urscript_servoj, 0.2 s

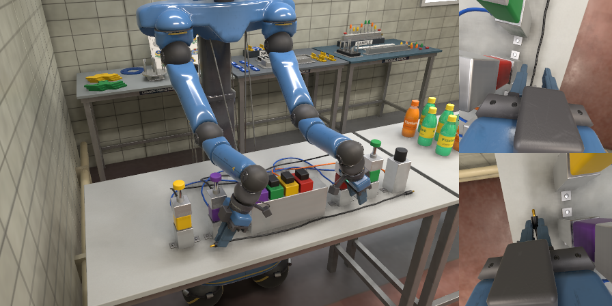R joints -6 48 50 -26 -104 87, 673 -249 904, -8 -43 -90, -99 -4 10, 13. L joints -7 50 49 -25 -111 93, 659 234 928, -18 41 -89, 98 8 -16, 34. Torso joints 653. Base. Camera 1463 -494 1629, -84 29 -47, 34 94 -2
servoj([-0.1011, 0.8328, 0.8712, -0.4459, -1.8101, 1.5248]) # right
rq_move(221) # right
servoj([-0.1181, 0.8808, 0.8494, -0.4281, -1.9428, 1.6145]) # left
rq_move(164) # left
set_torso([0.653])
set_base([0.000, 0.000, 0.0000])

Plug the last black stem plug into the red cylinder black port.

servoj([-0.0938, 0.8346, 0.9856, -0.4539, -1.8684, 1.4777]) # right
rq_move(254) # right
set_base([0.000, 0.000, -0.0001])
